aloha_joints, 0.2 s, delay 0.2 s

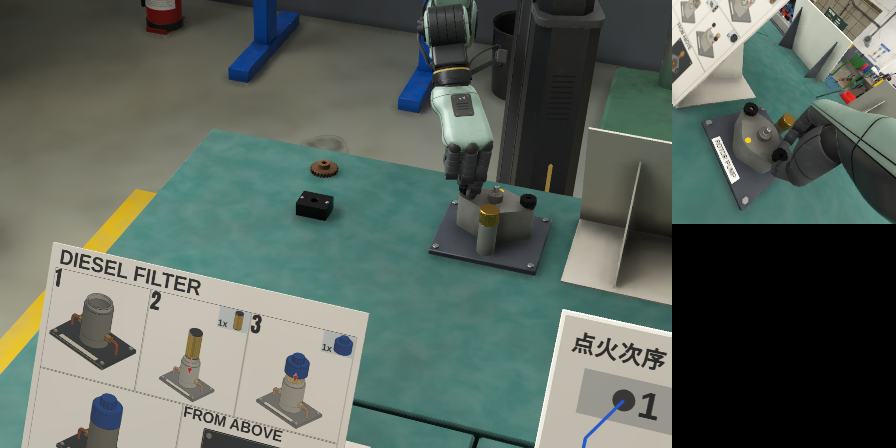R joints -82 -14 134 11 -84 -17, 72 368 93, 0 0 -100, -20 98 0, 10, tips 19 36 149, 21 77 150, 8 53 84, -13 50 75. Torso joints 727. Base. Camera 312 1957 1099, -1 -82 -57, -100 0 2
[-1.434, -0.248, 2.334, 0.197, -1.464, -0.292, 0.09, 0.019, 0.036, 0.149, 0.021, 0.077, 0.150, 0.008, 0.053, 0.084, -0.013, 0.050, 0.075, 0.727, 0.000, 0.000, 0.000]

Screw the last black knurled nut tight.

[-1.436, -0.247, 2.334, 0.196, -1.466, -0.290, 0.15, 0.016, 0.032, 0.149, 0.024, 0.082, 0.150, 0.008, 0.053, 0.084, -0.013, 0.050, 0.075, 0.727, 0.000, 0.000, 0.000]
